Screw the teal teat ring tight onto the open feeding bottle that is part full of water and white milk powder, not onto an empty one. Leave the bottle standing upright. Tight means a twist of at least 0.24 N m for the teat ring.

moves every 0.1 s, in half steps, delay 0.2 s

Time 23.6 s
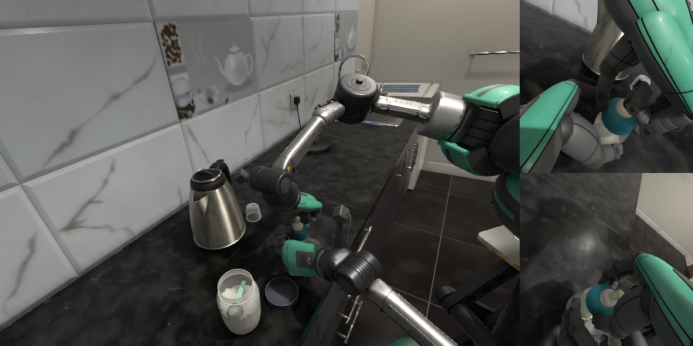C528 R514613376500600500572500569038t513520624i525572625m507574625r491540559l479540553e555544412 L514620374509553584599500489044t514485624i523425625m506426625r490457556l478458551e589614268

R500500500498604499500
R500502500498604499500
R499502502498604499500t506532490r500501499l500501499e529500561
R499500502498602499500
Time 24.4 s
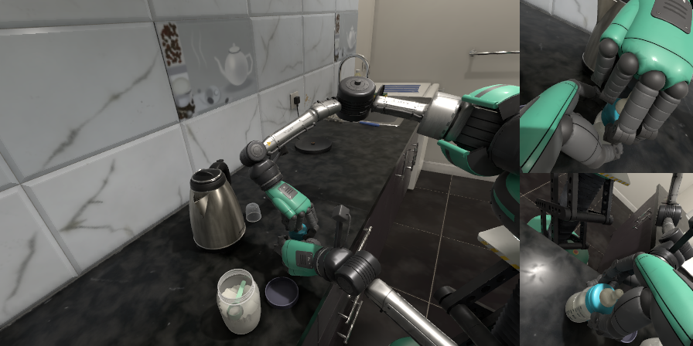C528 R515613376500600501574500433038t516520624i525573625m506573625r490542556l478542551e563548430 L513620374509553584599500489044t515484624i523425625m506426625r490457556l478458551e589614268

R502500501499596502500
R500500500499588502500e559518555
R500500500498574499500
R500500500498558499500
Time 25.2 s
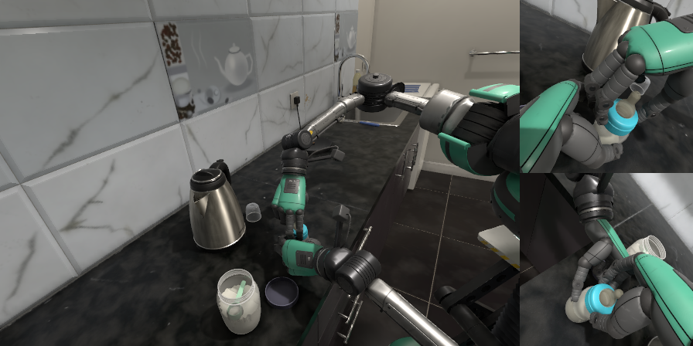C528 R515614376500600500468500405038t516520624i525572625m506573625r490542556l478542551e584551451 L514620374509553584599500489044t515484624i523425625m506426625r490457556l478458551e589613268

hold
hold
Rt501517497i498491498m500492498
Rt501500500i500500501m500499500r500499500
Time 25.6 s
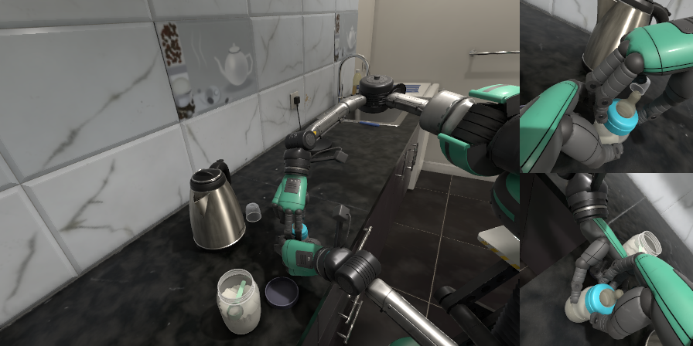C528 R515614376500600500463500407038t516520624i525572625m506573625r490543556l478542551e585552452 L513620374509553584599500489044t515484624i524425625m506426625r490457556l478458551e589614268

Rt501499500i500501500m500501500
Rt501499500i500502500m500502500
Rt500499500i500502500m500502500
Rt500498500i500503500m500502500
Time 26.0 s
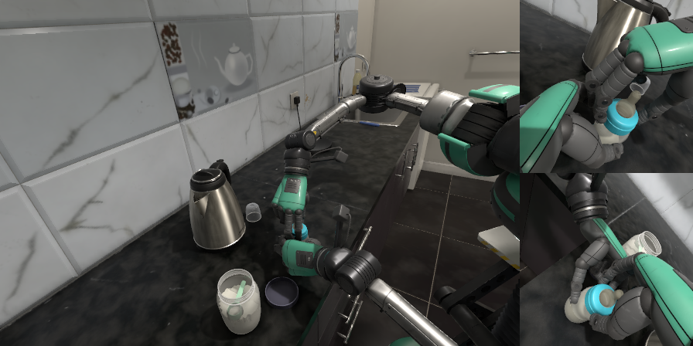C528 R515614376500600500463499407042t516517624i525574626m506574626r490542556l478542551e585552452 L514620374509553584599500489044t515484624i524425625m506426625r490457556l478458551e589614268

Rt499493500i500507500m500508500r500500503l501498502
Ri499507500r500499504l500499502
Rt499496500r500497505l501498506
Rr500499506l500500504
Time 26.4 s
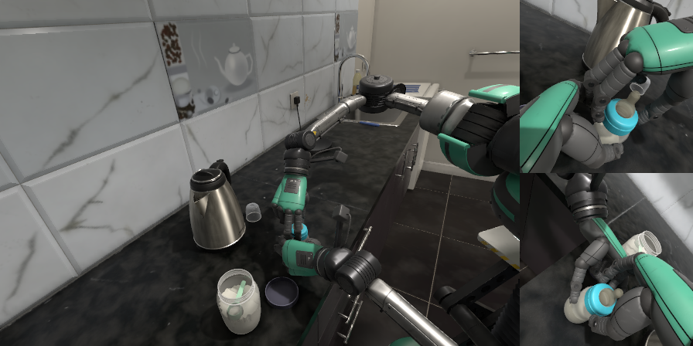C528 R514614376500600500463499407048t516514624i525578626m506578626r490542557l478542551e585552452 L514620374509553584599500489044t515485624i524425625m506426625r490457556l478458551e589614268

R501498498m500503500l500499502
Rr500501503l500500502
R500498500500492500500t500498500i500503500m500506500r500500502
R500498500500480500500
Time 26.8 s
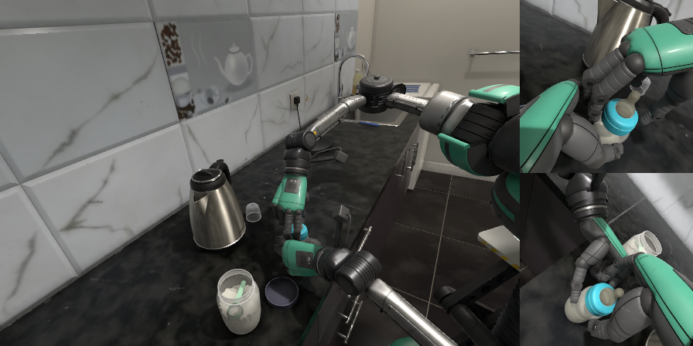C528 R515614376500600500463499407057t515510624i524582626m506582625r490540564l478540556e585552452 L513620374509553584599500489044t515485624i524425625m506426625r490457556l478458551e589614268

R500500500502456501500m500506499l500500501
R500500500502430501500l500500501
R500500500503410499500
R501500498500400500500m501500500
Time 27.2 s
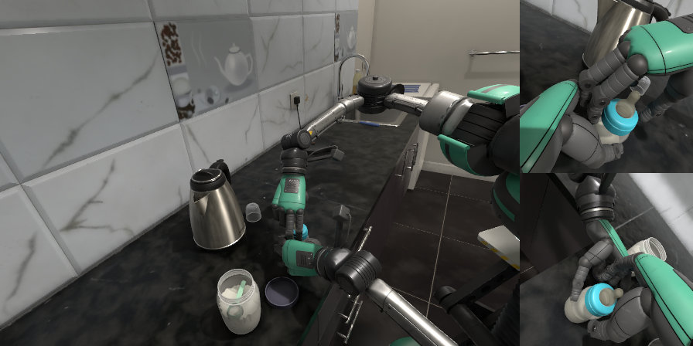C528 R515614376499600500478500402062t515509624i524585626m506587625r490540566l478540558e582552451 L514620374509553584599500489044t515485624i524425625m506426625r490457556l478458551e589614268

R501500498500396500500m500497501l500499501
R501500498502396501500e436496426
R503502497502396501500
R503502497502396501500m501503500
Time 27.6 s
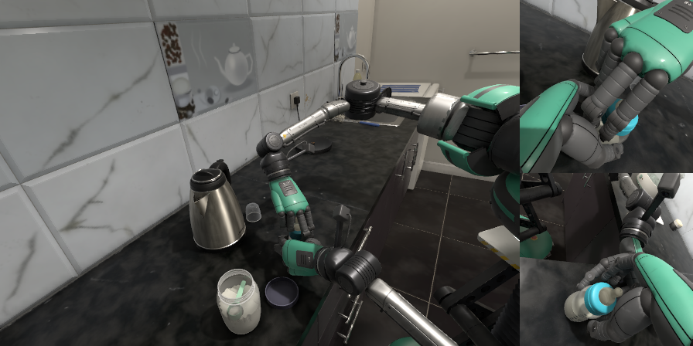C528 R514613376500600499545500411062t515508624i524585626m505585625r490540566l478540559e570552440 L514620374509553584599500489044t515485624i524425625m506426625r490457556l478458551e589614268

R502502501502396501500m501502500l501500500
R501500503504396501500
R500500500504396501500e476486438
R500500500503396503500
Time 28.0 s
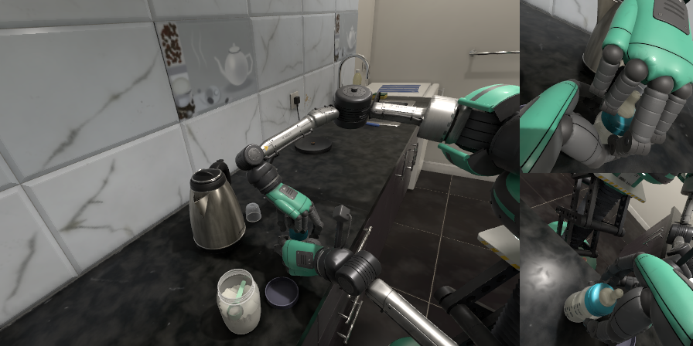C528 R515614376500600499594499466062t515508624i524585626m506585625r490540566l478539560e559552424 L514620374509553584599500489044t515485624i524425625m506426625r490457556l478458551e589614268

R501500498503396503500e490468458
R501502498502394501500t493503500
R501502496502396501500t490503500m499500500e503470486
R504504495502398501500t483503501
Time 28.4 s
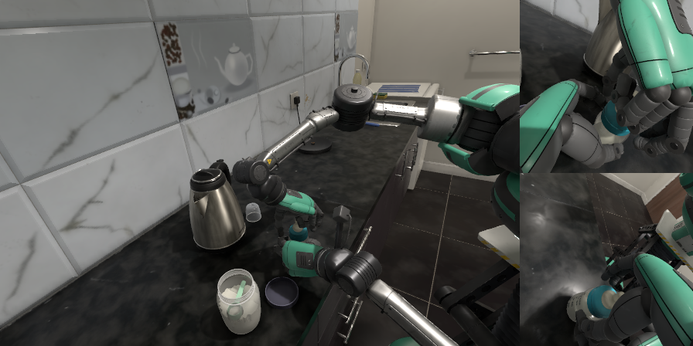C528 R514613376499600499593501538065t526506624i524585626m507586625r490540566l479539560e555549414 L513620374509553585599500490044t515485624i523425625m506426625r490457556l478458551e589614268

R507504492503412499500t479501501
R506506494501434498500t480497501
R498500499500462500500t494504500i500497500m500495500
Rt500504500
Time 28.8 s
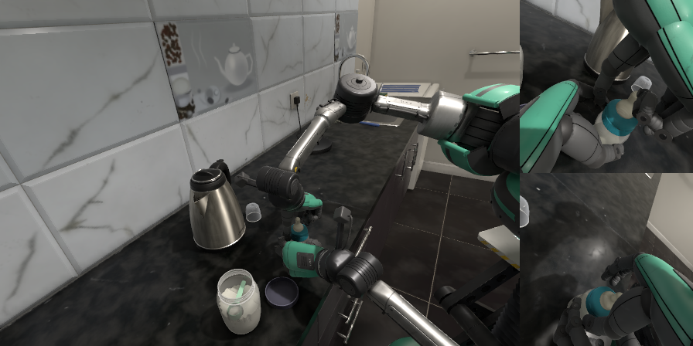C528 R515613376500600500548500588060t518511625i524585626m506586625r490540566l479539560e556544413 L514620374508552585600500490044t516486624i524426625m506427625r490457556l478458551e589614268

Rm500495500
Rt502503500i500496500m500495500
Rt501504500i500496500m500495500
Ri500495500m500495500
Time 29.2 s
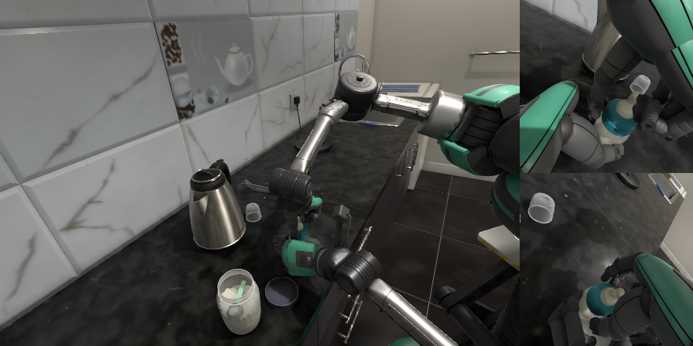C528 R515614376500600500532500595054t514513625i524583626m506581625r490540566l479539560e557543414 L514620374509553584599500489044t516486624i524426625m506427625r490457556l478458551e589614268

Rt500504500i500494500m500495500
Rt500504500i500494500m500495500
Rt500504500i500493500m501500500
Rt500501499i500498499m500499499
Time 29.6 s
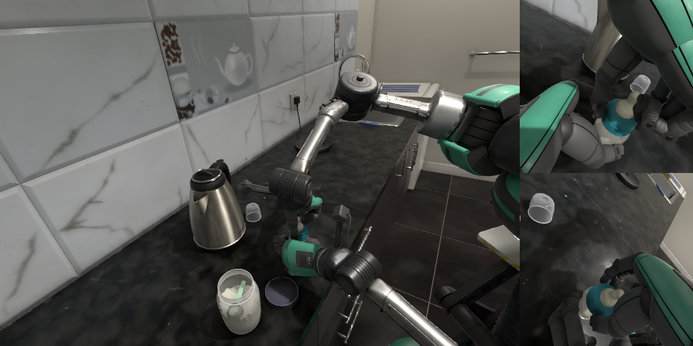C528 R515614376500600500532500595044t515517625i524577626m506576626r490540566l479539560e557543414 L514620374509553584599500489044t516486624i524426625m506427625r490457556l478458551e589614268

Rt501513498i499493499m500493498r500500499l500500499
Rt502525494i498488497m500487496r500500497l500500497
Rt503532491i498484496m500484495
Rt502529491m500485495r500500497l501500497
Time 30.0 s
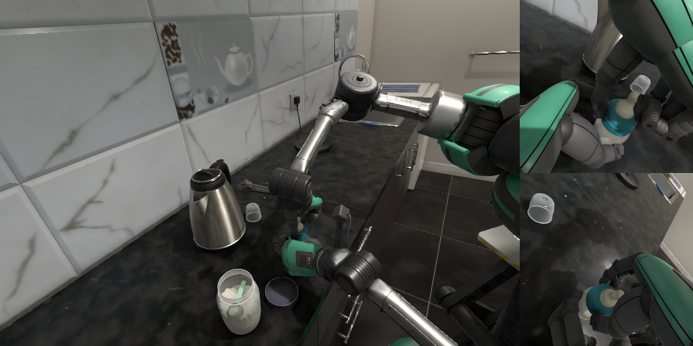C528 R515614376500600500533500595041t515518624i524574626m506575625r490540566l479539559e557543414 L513620374509553584599500489044t516485624i524426625m506427625r490457556l478458551e589614268

R500500500500506500500t502527493i499486497m499486496r500500497l501501497 Lt502465491m500516494
R500500500500520500500
R500500500500544500500r499500497l500500498
R500500500500572500500r499500497l500500498
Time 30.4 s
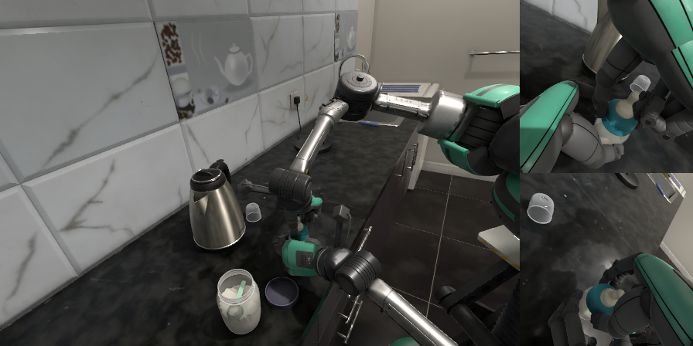C528 R515614376500600500536500593039t515520624i524573625m506574625r491540561l479540555e556543414 L514620374509553584599500489044t515485624i524426625m506427625r490457556l478458551e589614268

R500500500500592500500e491516488
R500500500498602499500t504528492i498485496m500485495r500501498l500501498
R500500500498604499500t505532490i498484496m500483494
R500500500498604499500
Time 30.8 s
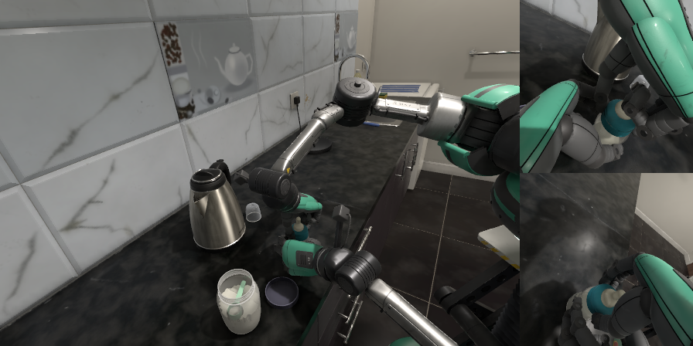C528 R515614376500600500573500568039t514520624i524573625m506574625r490540558l479540553e555546412 L514620374509553584599500489044t514485624i524426625m506426625r490457556l478458551e589614268

R500500500498604499500r500501499l500501499
R500500500498606499500t504531490e520506552
R499500502498606499500
R499498502500606500500r500502499
